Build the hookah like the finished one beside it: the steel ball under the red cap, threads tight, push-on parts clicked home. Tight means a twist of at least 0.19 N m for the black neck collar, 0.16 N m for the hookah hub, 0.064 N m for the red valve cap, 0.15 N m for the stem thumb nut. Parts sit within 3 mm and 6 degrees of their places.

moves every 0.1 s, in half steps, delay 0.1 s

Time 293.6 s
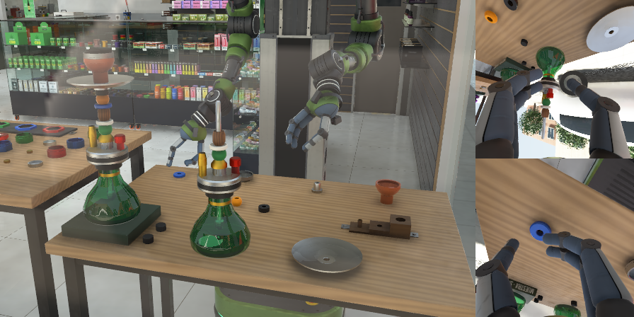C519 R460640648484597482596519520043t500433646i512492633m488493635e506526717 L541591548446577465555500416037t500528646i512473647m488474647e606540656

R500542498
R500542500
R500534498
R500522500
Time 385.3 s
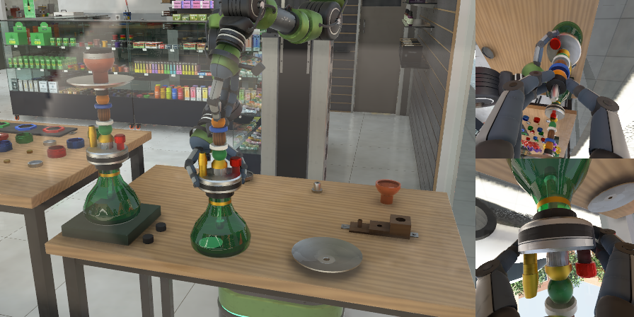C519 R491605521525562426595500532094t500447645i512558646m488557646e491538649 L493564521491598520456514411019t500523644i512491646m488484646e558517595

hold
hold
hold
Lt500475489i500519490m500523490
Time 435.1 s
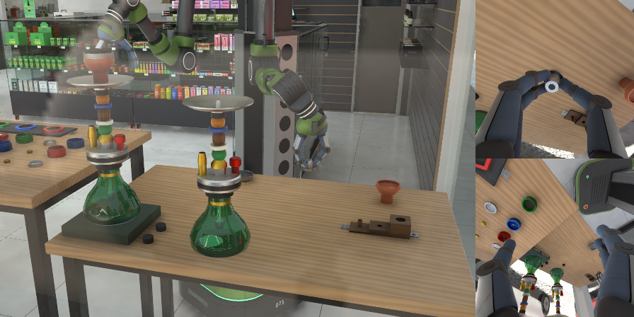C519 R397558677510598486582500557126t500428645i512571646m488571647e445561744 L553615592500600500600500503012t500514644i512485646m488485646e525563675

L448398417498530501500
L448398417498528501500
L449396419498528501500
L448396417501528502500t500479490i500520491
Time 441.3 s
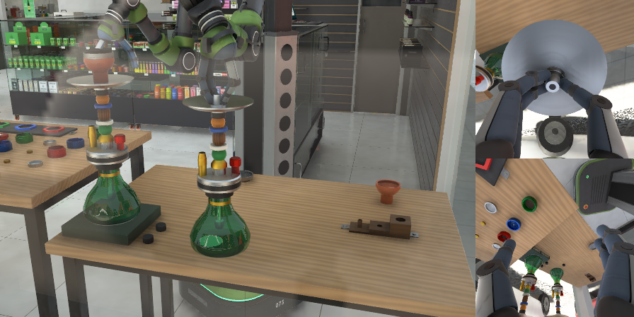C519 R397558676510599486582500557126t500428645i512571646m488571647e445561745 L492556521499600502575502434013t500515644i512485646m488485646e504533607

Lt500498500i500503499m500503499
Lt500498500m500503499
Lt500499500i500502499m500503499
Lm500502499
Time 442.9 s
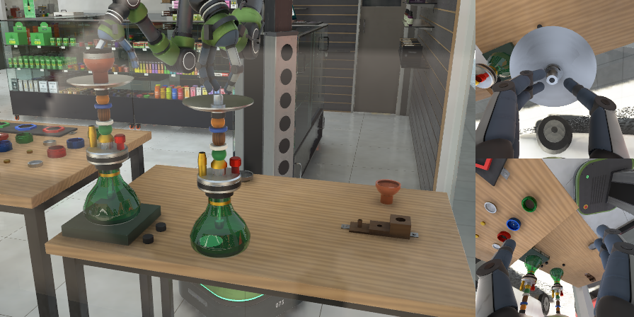C519 R397558677510598486582500557126t500428645i512571646m488571647e445561745 L494548522499600502575502434039t500528646i512472647m488471647e505532606

L586494555501488502500t500528499i500472499m500473499
L605514564501486502500t500520499i500480499
L611526569501486502500
L612538568500488500500
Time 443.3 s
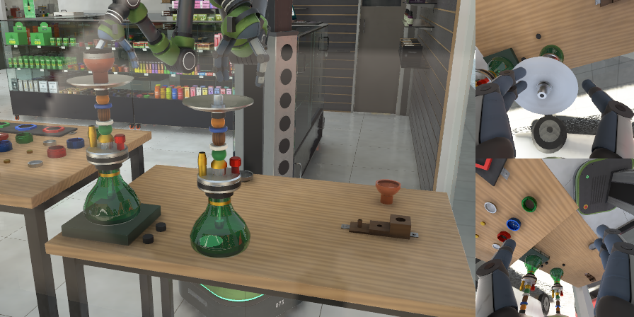C519 R397558677510598486582500557126t500428645i512571646m488571647e445561745 L509547530498600502580503440097t500558645i512444647m488444647e513539612

L609550566502492499500
L605560564502494499500m500499500
L602568561
L601574559
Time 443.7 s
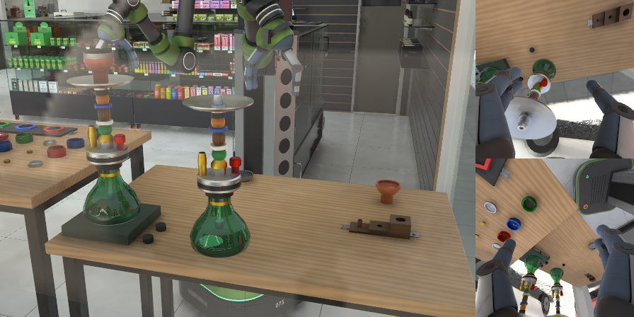C519 R397558677510598486582500557126t500428645i512571646m488571647e445561745 L527556541498600502583503444101t500560645i512441647m488441646e522549623

L601576559499498498500
L600576560
L598578558
L598578558499498498500
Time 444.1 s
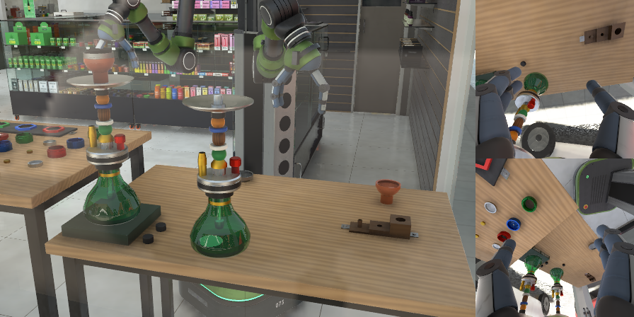C519 R397558677510598486582500557126t500428645i512571646m488571647e445561745 L547571552498600502583503445102t500560645i512441646m488441646e528556636

L598578558
L598576558
L600576557499498498500
L600576557
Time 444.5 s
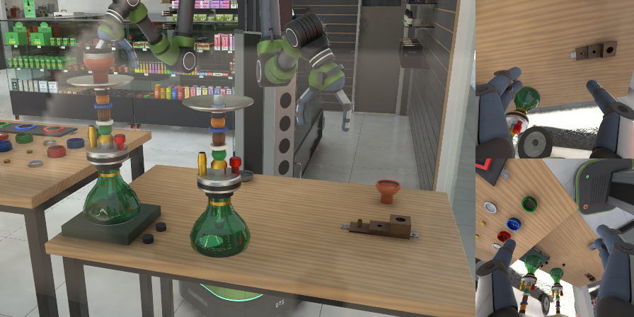C519 R397558677510598486582500557126t500428645i512571646m488571647e445561745 L564584561498600502584503446102t500560645i512441646m488441646e531559648

L601578559498498497500
L600578560
L600578560
L598576558499498498500
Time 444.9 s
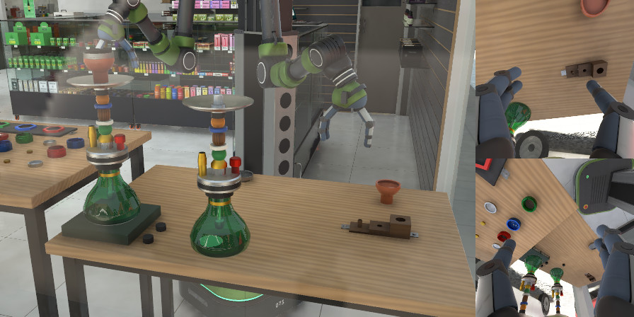C519 R397558677510598486582500557126t500428645i512571646m488571647e445561745 L581598571499600501584501446102t500560645i512441646m488441646e533561657

L598578558
L600578557499498498500
L600578557
L595574556498498497500
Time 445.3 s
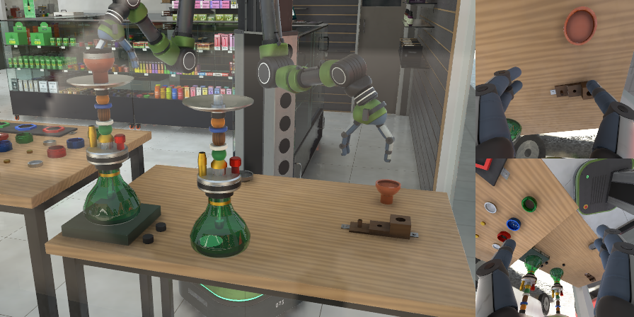C519 R397558677510598486582500557126t500428645i512571646m488571647e445561744 L596610579499600501585501447102t500560645i512441646m488441646e535561660

L587566552
L570552542
L549536529
L530520518
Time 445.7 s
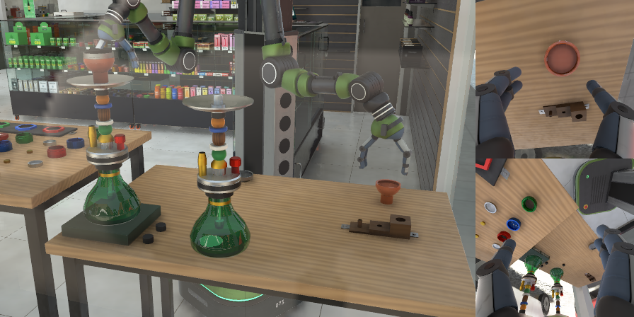C519 R397558677510598486582500557126t500428645i512571646m488571647e445561744 L611622587500600500585500448102t500560645i512441646m488441646e537561660

L515510511
hold
hold
hold
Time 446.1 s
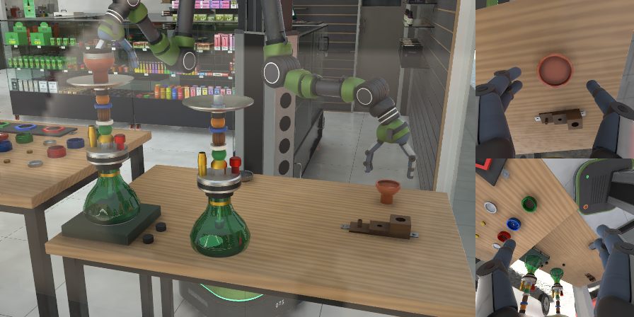C519 R397558677510598486582500557126t500428645i512571646m488571647e445561744 L613623588500600500585500448102t500560645i512441646m488441646e538561660

L501500502
hold
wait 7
L499506503t500494500i500505500m500506500
L499514503
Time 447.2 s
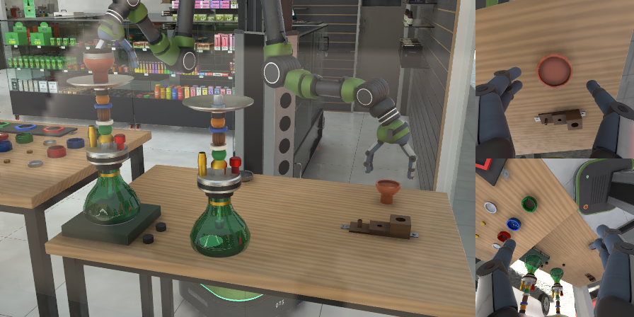C519 R397558677510598486582500557126t500428645i512571646m488571647e445561744 L613623588500600500585500448102t500560645i512441646m488441646e538561660

L499528503t500494500i500505500m500506500
L501538502t500494500i500505500m500506500
L501542502t500494500i500505500m500506500
L499536503t500494500i500506500m500506500
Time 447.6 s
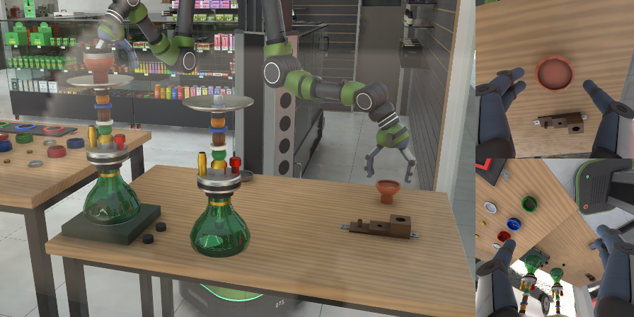C519 R397558677510598486582500557126t500428645i512571646m488571647e445561744 L613629588500600500585500448087t500552645i512447646m488448646e539561659

L499524503t500494500i500506500m500506500
L499514503t500494500i500505500m500506500
Lt500494500i500505500m500506500
Lt500494500i500505500m500506500
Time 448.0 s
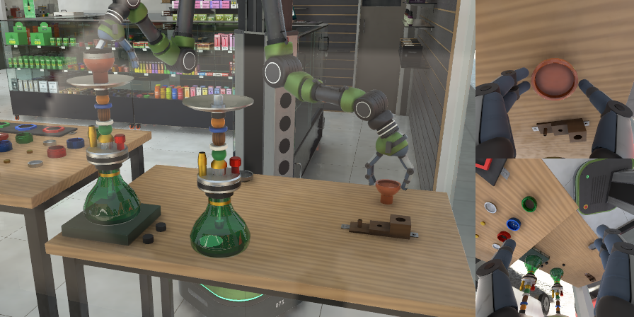C519 R397558677510598486582500557126t500428645i512571646m488571647e445561744 L613633588500600500585500448073t500545645i512454646m488455646e539561659

Lt500494500i500505500m500505500
Lt500500501i500505500m500505500
Li500505500m500500501
Lt500496500i500502500m500502500
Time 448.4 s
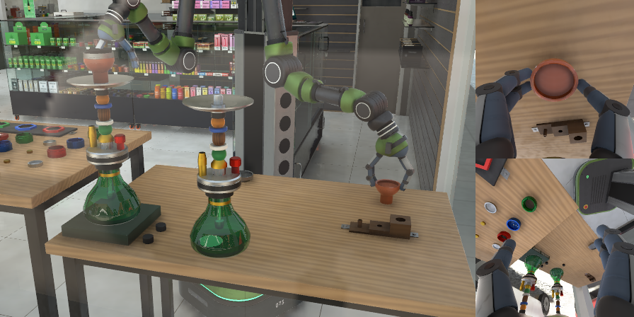C519 R397558677510598486582500557126t500428645i512571646m488571647e445561744 L613633588500600500585500448067t500544646i512459646m488459647e539561659

Lt500487499i500505500m500506500
Lt500481497i500510499m500512499
L500496500t500481497i500513499m500514499
L500492500i500514498m500515498
L496478498t500483497m500516498
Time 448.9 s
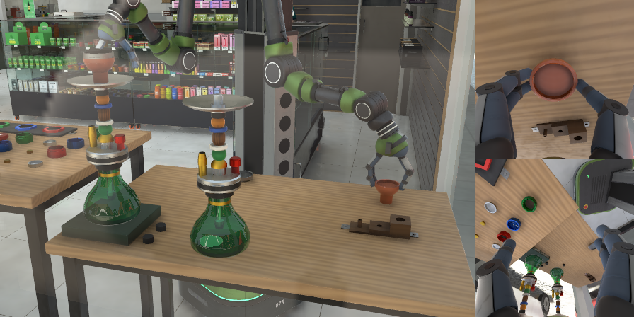C519 R397558677510598486582500557126t500428645i512571646m488571647e445561744 L613633588500600500585500448064t500540645i512459647m488459647e539561659

L489462495
L472442488498502501500
L455424477499504503500
L437412465501506502500
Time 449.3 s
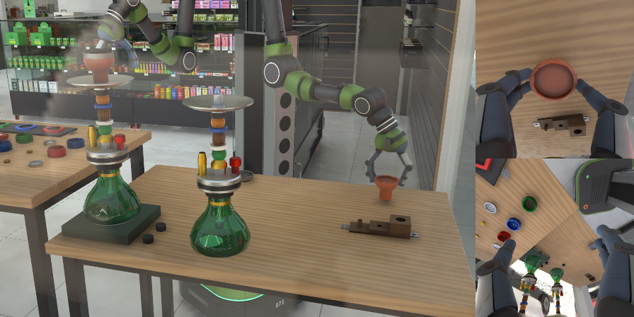C519 R397558677510599486582500557126t500428645i512571646m488571647e445561744 L610627586500600500585500447064t500540645i512459646m488459647e537561660

L422406454500508500500
L412406449500508500500
L406406448500510500500
L406404448501510502500
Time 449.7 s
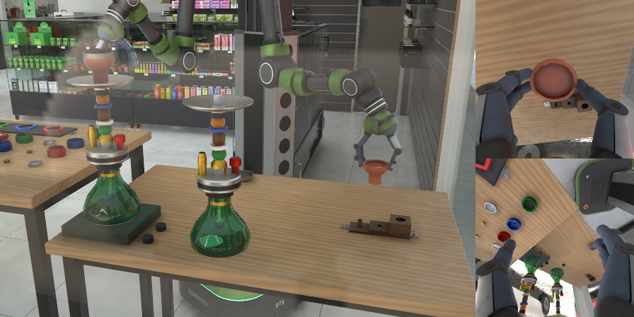C519 R397558677510599486582500557126t500428645i512571646m488571647e445561744 L595609577501600500582500443064t500540645i512459646m488459647e534562660

L408404447499510503500
L408404447499508503500
L408404447498508501500
L407404445500508500500
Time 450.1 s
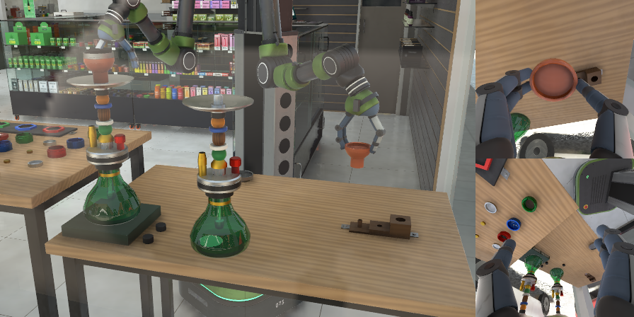C519 R397558677510599486582500557126t500428645i512571646m488571647e445561744 L579593568500600500579500439063t500540645i512459646m488459647e533561656

L407404445500510500500
L405404446501510502500
L406404448501510502500
L406404448499510503500
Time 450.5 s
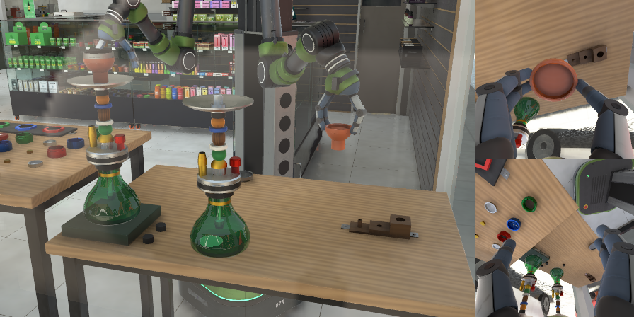C519 R397558677510599486582500557126t500428645i512571646m488571647e445561745 L565579560500600500576500435063t500540645i512459646m488459647e532559646

L408404447498508501500
L408404447498508501500
L408404447500508500500
L406404448501510502500
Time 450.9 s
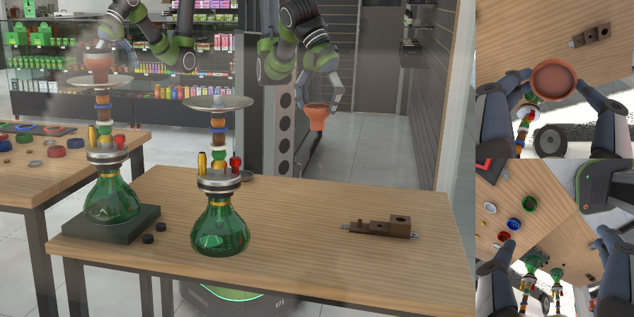C519 R397558677510599486582500557126t500428645i512571646m488571647e445561745 L549563550500600500572500431063t500540645i512459646m488459647e529554633

L406404448501510502500
L405406446501510502500
L400412447500510500500
L396424448498510501500
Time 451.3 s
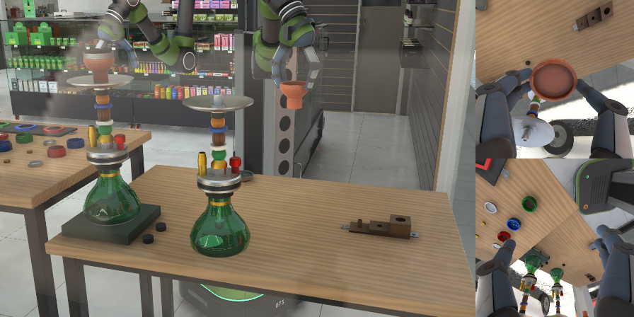C519 R397558677510599486582500557126t500428645i512571646m488571647e445561745 L530546539500600501568501426063t500540645i512459646m488459647e523545618

L389438448498510501500
L383450447498510501500
L377462444
L378472446498506501500
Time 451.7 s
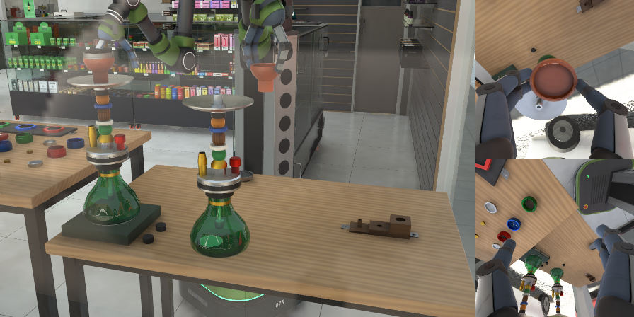C519 R397558677510599486582500557126t500428645i512571646m488571647e445561745 L514538531500600500564500423063t500540645i512459646m488459647e513536608

L388480451
L411484462
L439488474
L464492486
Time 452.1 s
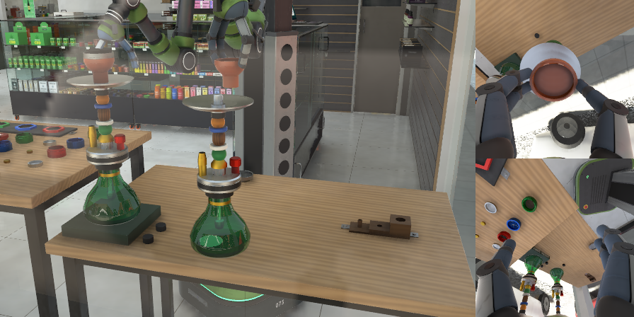C519 R397558676510598486582500557126t500428645i512571646m488571647e445561745 L494535522500600500562501422063t500540645i512459646m488459647e504529603

L483494492
L492496498
hold
hold
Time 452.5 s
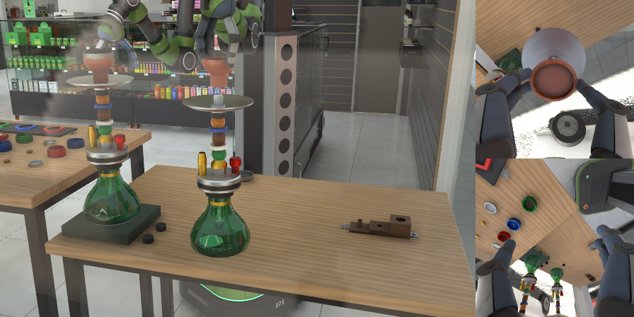C519 R397558677510598486582500557126t500428645i512571646m488571647e445561745 L492535520499600500562500422063t500540645i512459646m488459647e503527602

hold
hold
L501496504
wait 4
L501496504
hold
hold
L501502504
L501510504501500497500
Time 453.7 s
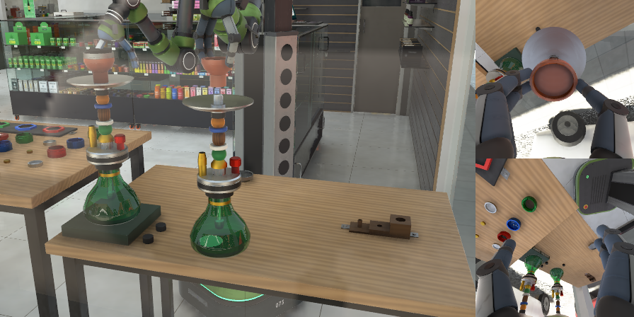C519 R397558677510598486582500557126t500428645i512571646m488571647e445561745 L492535521499600500562500422063t500540645i512459646m488459647e503527602

L501522504
L499530506
L501536504
L501534504
